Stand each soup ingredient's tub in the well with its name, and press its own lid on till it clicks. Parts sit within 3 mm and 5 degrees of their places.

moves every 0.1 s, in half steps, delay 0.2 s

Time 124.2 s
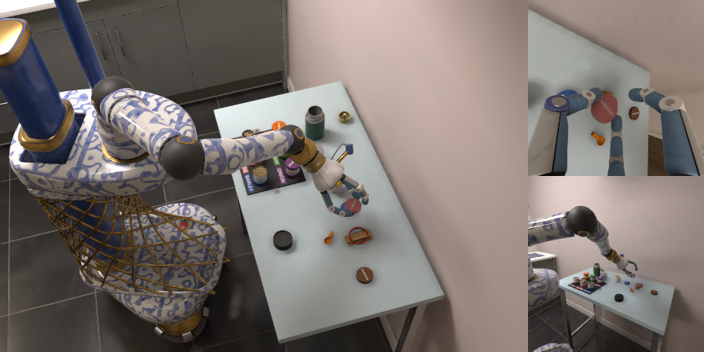C553 R535823473566566464486463408047t500468647i526515646m472517647e438744451

R404502581500522502500e530508522
R404502581500522502500
R401500583500522502500
R401500583500520502500
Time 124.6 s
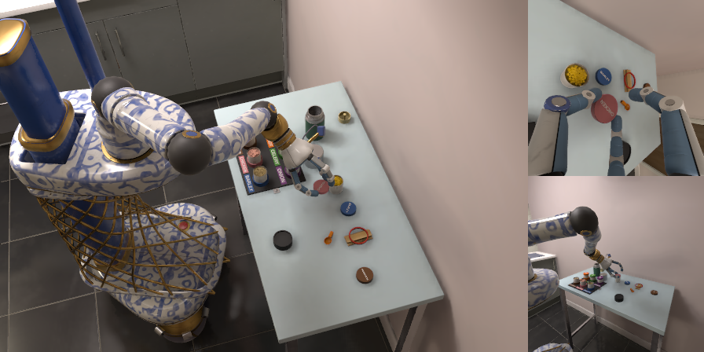C553 R517823488561565456475463410047t500468647i526515646m472517647e441743455

R401502583500520502500e560500570
R404504581500518502500e565470599
R403502583500518502500e563448625
R403502583500516502500e557442648
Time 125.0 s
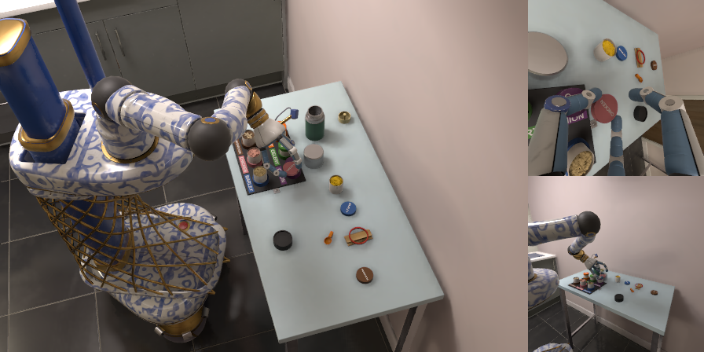C553 R494823506554566448462464415047t500468647i526515646m472517647e451744465

R408504577500514502500e542448648
R424512561500512502500e529468626
R446518544e517490593
R471514521e508498549
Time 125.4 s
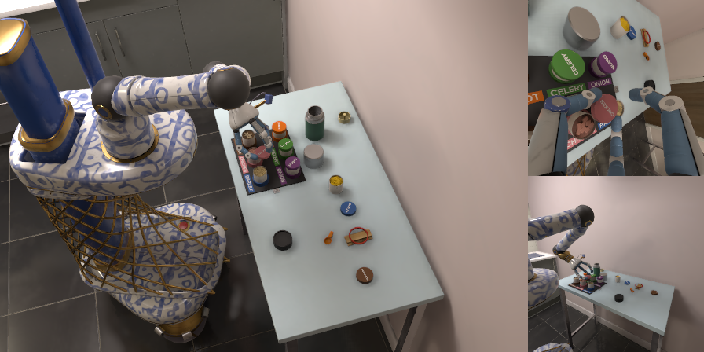C553 R474824521549565443454464419047t500468647i526515646m472517647e462734493

R489506507
hold
hold
R502506502e499498508
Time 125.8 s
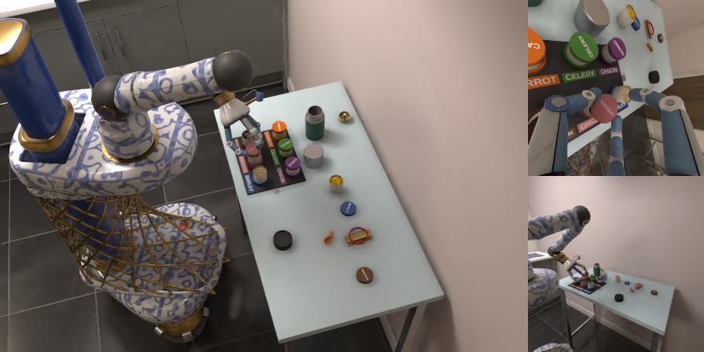C553 R469826525547566441452463420047t500468647i526515646m472517647e464732505

R502512500e500498514
R500514500t500503499m502496499e502496516
R500514500e502496516
R500512500e501500512
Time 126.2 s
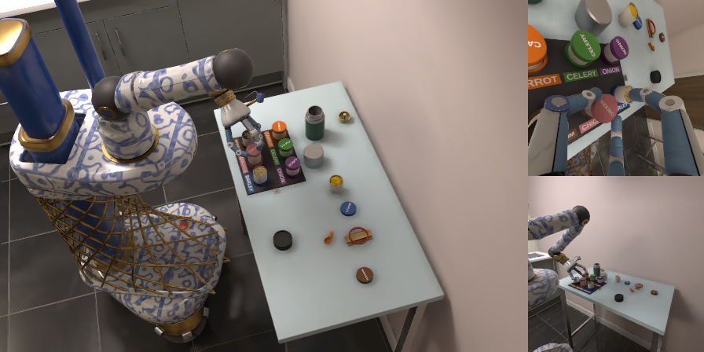C553 R469828525547566441452463420047t500468647i526515646m472517647e464732507

R500510500
R500508500
R500508500
hold
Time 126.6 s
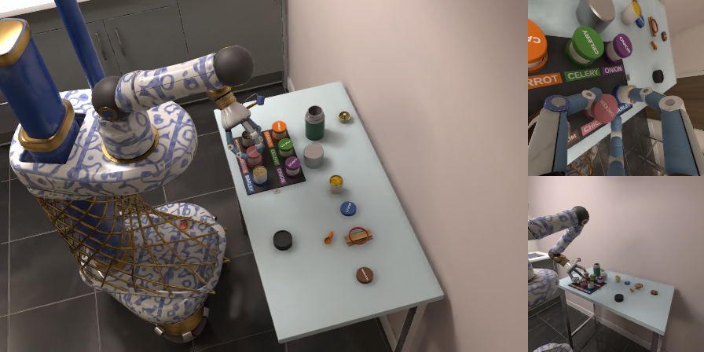C553 R469830525547566441452463420047t500469647i526515646m472517647e465732509

hold
hold
Rt500501500m500497500
R500500500t500499500m500499500
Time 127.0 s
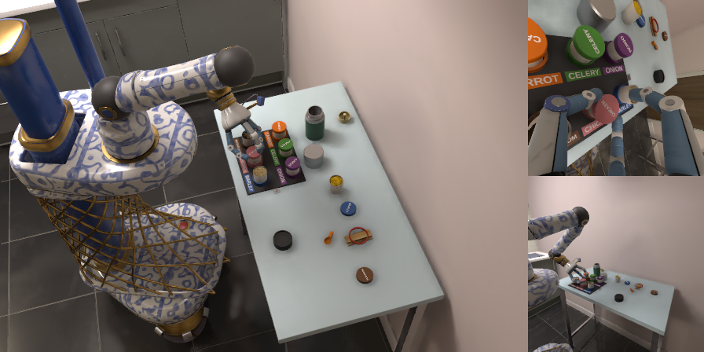C553 R469831525547566441452463420046t500469646i526515646m473518646e465733509

R500498500i501501500m499500500
R500492500t500498500i502501500m498501500
R500472500t500498500i503502500m498501500
R503452494t500497500i503502500m497501500
R524454467t500492500i508505500m493503500
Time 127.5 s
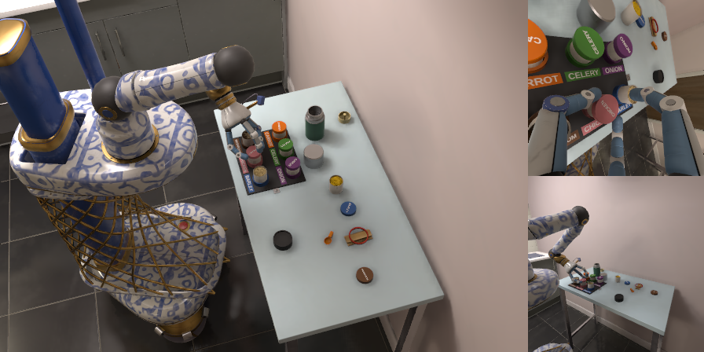C553 R469830525547566441452463420049t500467646i527515646m471519647e464732509

R548468433500498500500t500487500i512507500m488505500e463450425
R565484409500492500500t500485500i514508500m486506500e457460408
R573494400500490500500t500489500m490504500e453466410
R577498397500488500500e450470417
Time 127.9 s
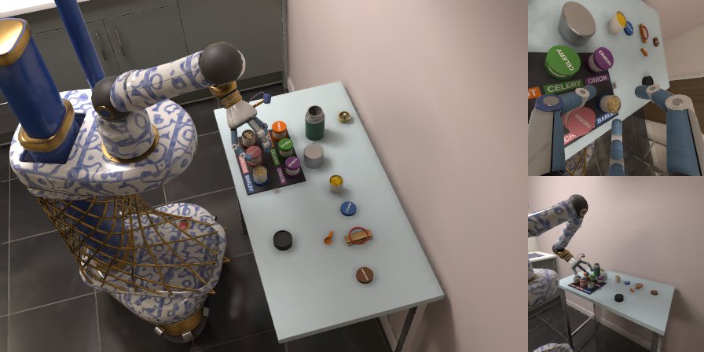C553 R474822519547566442453463420064t500459647i534520646m465522647e459722500

R577500395500486500500i503502500e447474423
R578498393500484500500e446480429
R578498393500484500500
R578498391500484500500
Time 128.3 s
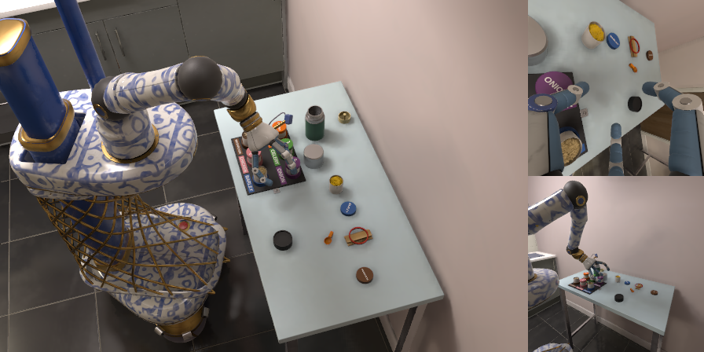C553 R492822495552567446461463416086t500449646i544525646m456526647e449716483

R578500393500482500500
R577500395500482500500
R577500395502484498500e471514454
R577498395502484498500e477522457
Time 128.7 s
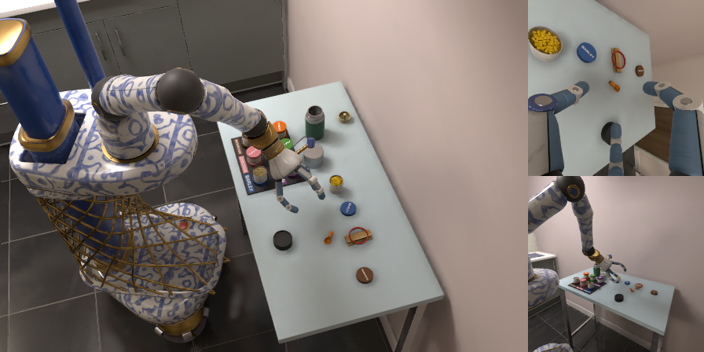C553 R509821473557567452471462412087t500449646i544526646m456526647e440713471

R577500395500484500500e488526464
R577504397500484500500
R577514397500486500500
R573534400500488498500
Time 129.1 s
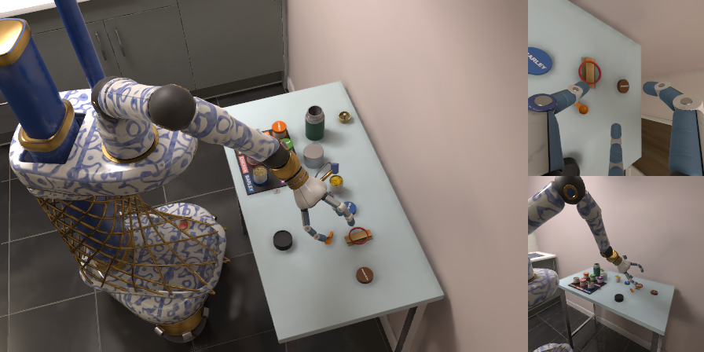C553 R523821454561567458480463410087t500449646i545526646m456526647e436717464

R567552409500488498500
R551560432
R533554458500496500500
R516534482
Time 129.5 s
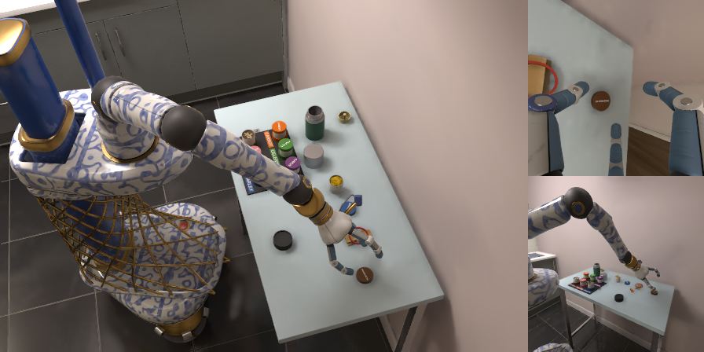C553 R540829432565568465488463408087t500449646i545526646m456526647e440728460

hold
hold
hold
hold
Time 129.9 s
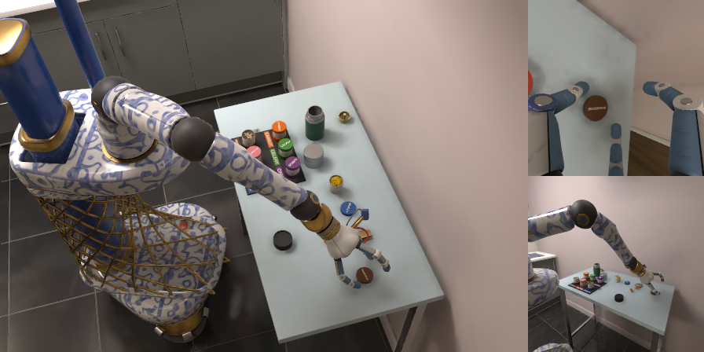C553 R543835428565568465489463408087t500449646i545526646m456526647e443737459

R500500500
Re488512484
Re474526467
Re463538455
Re458550451
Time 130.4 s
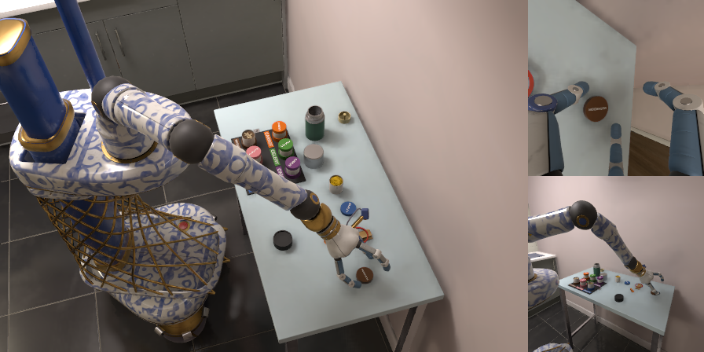C553 R543835429565568465489463408087t500449646i545526646m456526647e443738458

Re457560453
Re457570456
R500500498e458576463
Re459584469
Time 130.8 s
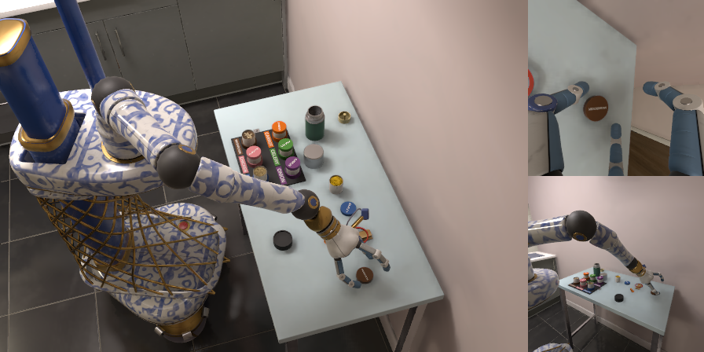C553 R543835429565568465489463408087t500449646i545526646m456526647e435747448

hold
hold
R500498500
hold
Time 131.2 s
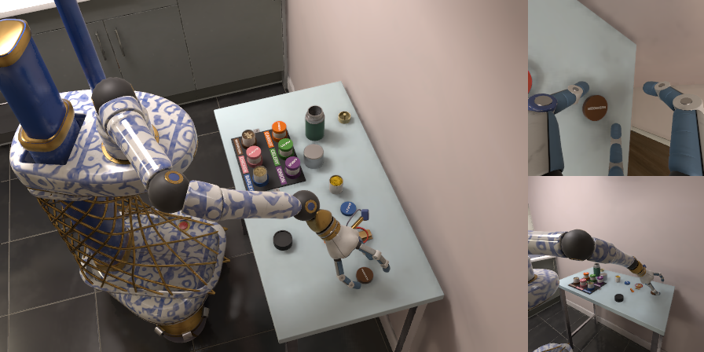C553 R543835428565568465489463408087t500449646i545526646m456526647e428762442

hold
hold
R498514504t500505500i495497500m504497500
R495528505t500511500i491494500m509495500
R497530506t500512500i489494500m510494500
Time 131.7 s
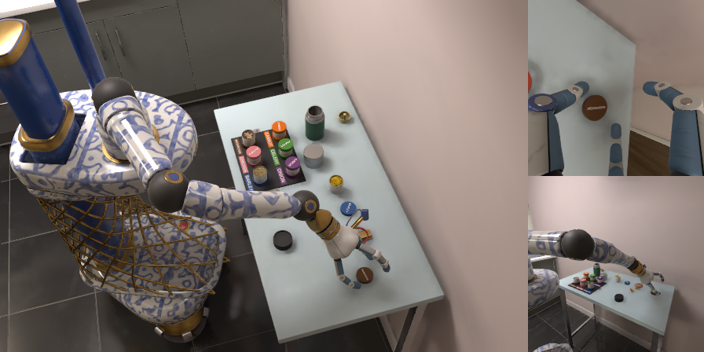C553 R543835428565568465489463408087t500449646i545526646m456526647e428761442

R500524502t500512500i490494500m510494500
R500518500t500512500i490494500m511494500
R500512500502500500500t500512500i490494500m511494500
R498508500t500510500i490494500m510494500
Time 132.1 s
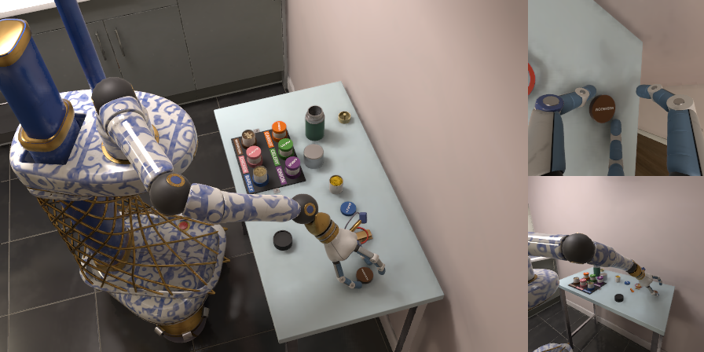C553 R543840429565568465489463408066t500459647i536521646m464521647e428765443

R500506500t500500499i499500500m501498499
R500506498t500500499i501500499m502495498
hold
hold
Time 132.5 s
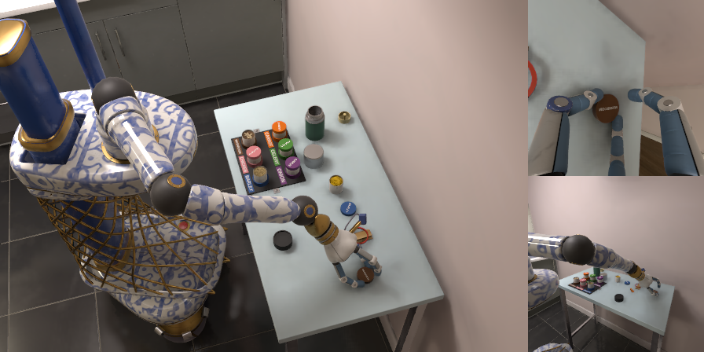C553 R543842430565568466489464407044t500470647i524514646m473519648e428766443

hold
R498498500
R498490502
R491470511498498500500e489480493
R483448526498494500500e474466485
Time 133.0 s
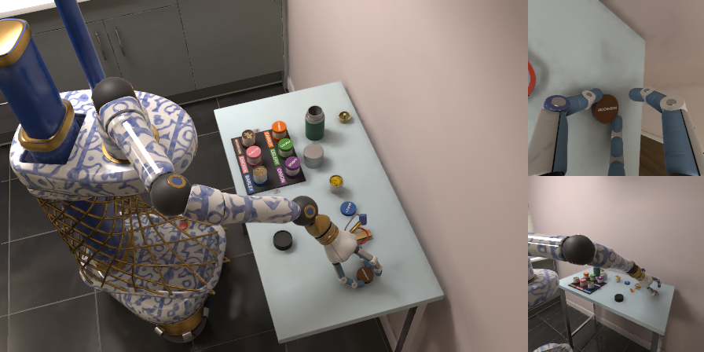C553 R543842429565568466489464407047t500469646i527515645m472518647e428765443

R466430548500482500500
R453426569500468500500
R439440587500460500500e432436478
R434462599502456500500e434452482
